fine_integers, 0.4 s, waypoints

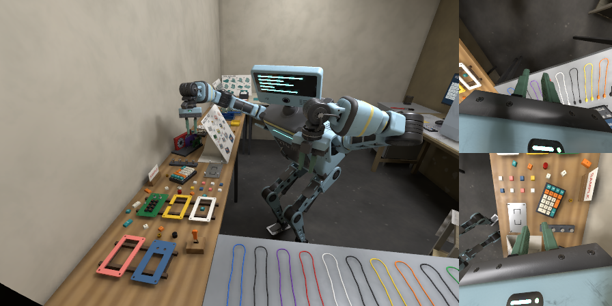R 660 -174 249, 9 21 -97, 92 -40 0, 26. L 433 383 252, -1 0 -100, -34 94 0, 26. Base. Camera 982 806 645, -43 -78 -46, -87 49 -1
66019,-17412,24853,-25109,-16409,-2913,2600,43329,38290,25186,5468,-30803,-40,2571,0,0,0

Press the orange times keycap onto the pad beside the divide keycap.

68688,-7641,19956,-27730,-10969,-4836,2600,43340,38291,25164,5467,-30799,-31,2571,-18,-17,0
